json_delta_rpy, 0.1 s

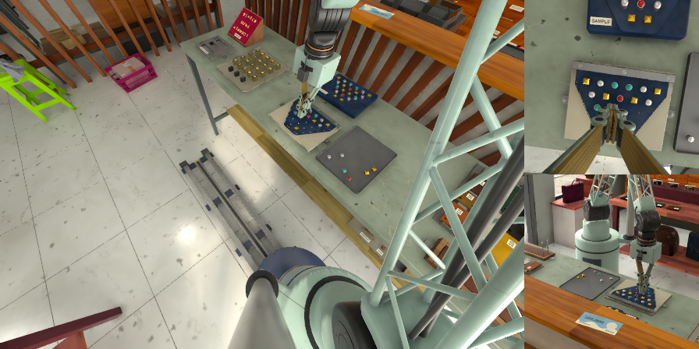R 614 397 911, 0 0 -100, -34 -94 0, 0. Camera 33 243 1457, 38 24 -89, 52 -85 0

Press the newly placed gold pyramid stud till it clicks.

{"arm": {"position": {"x": -0.1, "y": 0.0, "z": -4.8}}}
